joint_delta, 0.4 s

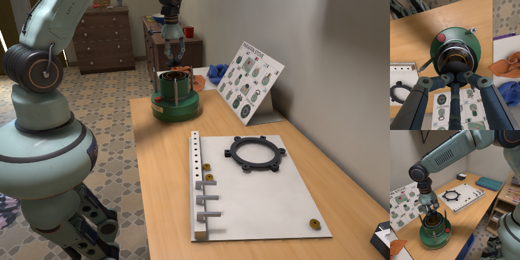R joints -37 33 83 -3 60 -8, 453 341 267, 0 0 -100, 68 73 0, 8, tips 0 -11 146, 11 6 145, -11 7 146. Torso joints 315. Base. Camera 239 -846 644, 21 82 -53, 97 -26 -1

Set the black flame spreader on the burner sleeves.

R499513510499475501492t500514492i482490489m518489488 B500500500
